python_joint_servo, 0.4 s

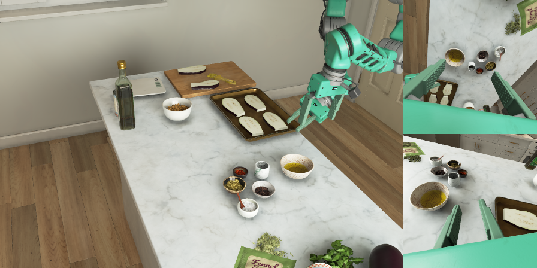R joints -74 -26 37 70 102 63 40, 299 181 114, 82 30 -49, 49 -80 34, 37. L joints 35 -44 82 78 126 149 -165, 334 432 306, 12 -6 -99, 95 31 9, 104. Torso joints 547. Base. Camera 861 1466 960, -14 -83 -55, -99 16 2
right.servo_j([-1.287, -0.462, 0.645, 1.222, 1.788, 1.101, 0.701])
right.gripper.move(0.037)
left.servo_j([0.604, -0.761, 1.432, 1.370, 2.200, 2.605, -2.879])
left.gripper.move(0.104)
torso.move(0.547)
base.move(0.000, 0.000, 0.000)

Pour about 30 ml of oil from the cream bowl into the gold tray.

right.servo_j([-1.319, -0.252, 0.636, 1.037, 1.991, 0.913, 0.483])
left.servo_j([0.605, -0.760, 1.433, 1.368, 2.201, 2.606, -2.880])
